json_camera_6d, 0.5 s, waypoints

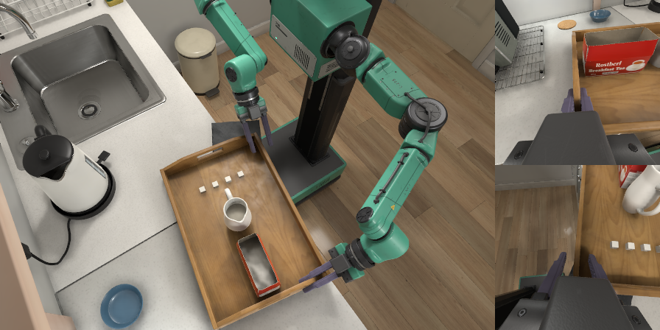R 41 -59 1016, 27 84 46, -92 37 -14, 44. L 144 293 840, -72 57 40, -39 -80 45, 11. Camera 935, 0 -47 -88
{"right": {"position": [0.041, -0.059, 1.016], "rotation": [0.287, 0.388, -0.876, -0.919, 0.371, -0.136], "gripper": 0.044}, "left": {"position": [0.144, 0.293, 0.840], "rotation": [-0.576, -0.169, -0.800, -0.390, -0.803, 0.450], "gripper": 0.011}}

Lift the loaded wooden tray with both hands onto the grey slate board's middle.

{"right": {"position": [0.001, -0.096, 0.967], "rotation": [0.094, 0.444, -0.891, -0.986, 0.167, -0.021], "gripper": 0.044}, "left": {"position": [0.146, 0.290, 0.838], "rotation": [-0.577, -0.162, -0.800, -0.395, -0.802, 0.448], "gripper": 0.000}}
